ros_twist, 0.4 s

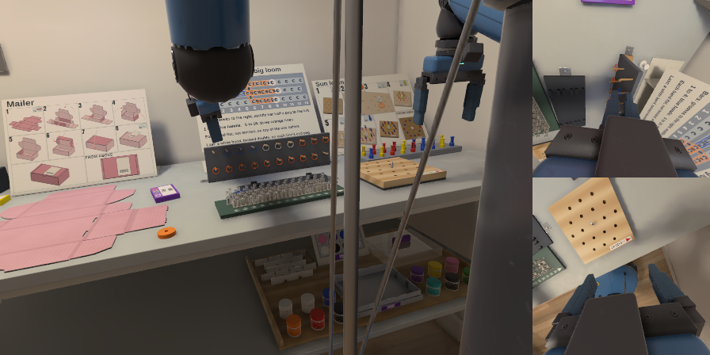R 435 -187 163, 14 0 -99, 0 -100 0, 94. L 567 334 143, 45 -4 -89, 86 31 42, 12. Base. Camera -223 172 250, 96 4 -28, 2 -100 -8

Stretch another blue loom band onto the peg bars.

right_twist: {linear: {x: 0.000, y: 0.000, z: 0.000}, angular: {x: 0.00, y: 0.00, z: 0.00}}
right_gripper: {position: 0.094}
left_twist: {linear: {x: 0.027, y: 0.000, z: -0.047}, angular: {x: -0.01, y: 0.01, z: 0.05}}
left_gripper: {position: 0.012}
cmd_vel: {linear: {x: 0.000, y: 0.000}, angular: {z: 0.000}}
